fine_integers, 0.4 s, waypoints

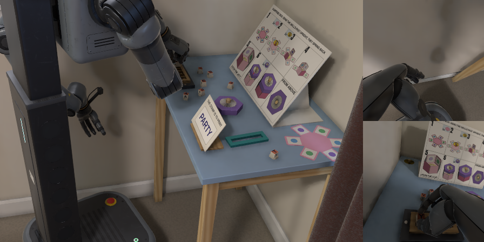R 466 149 837, 15 28 -95, 78 -62 -6, 2, tips 16 34 123, 25 60 125, 6 45 63, -14 43 57. L 168 255 527, 31 -49 -81, -7 -87 50, 96, tips 17 13 122, 29 -106 123, 6 -107 125, -18 -107 121. Camera -363 -1131 1609, 46 68 -57, 85 -53 5
46609,14944,83670,-26410,-12535,-3895,217,1594,3353,12306,2463,5964,12483,560,4475,6349,-1353,4256,5655,16846,25507,52697,25794,206,4370,9600,1691,1264,12196,2906,-10599,12349,560,-10692,12458,-1799,-10700,12100

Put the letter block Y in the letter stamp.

46594,14844,82921,-26412,-12546,-3873,0,1991,4353,12006,2366,4996,12083,560,4477,6339,-1342,4260,5646,16826,25497,52706,25796,194,4370,9600,1683,1261,12197,2905,-10594,12350,560,-10686,12460,-1800,-10704,12098
